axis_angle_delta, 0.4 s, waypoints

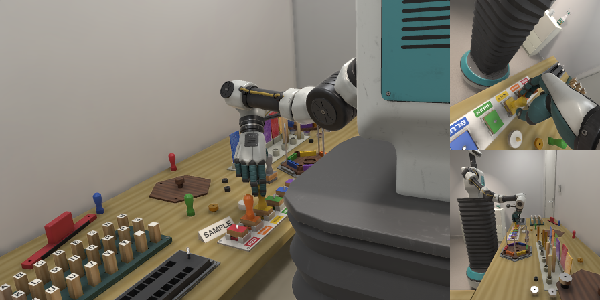R 463 -346 87, 1 1 -100, -44 90 0, 32, tips 15 23 124, 24 70 126, 6 70 125, -10 40 66, -22 39 60. Base. Camera -100 548 546, 56 -76 -32, -82 -56 -10

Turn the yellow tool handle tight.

position: -0.2 0.0 0.0; rotation: -0.51 0.59 0.63 0.9; gripper: 3.2; thumb: 0.0 0.0 0.0; index: 0.0 0.0 0.0; ring: 0.0 0.0 0.0; little: 0.0 0.0 0.0
base: 0.0 0.0 0.0
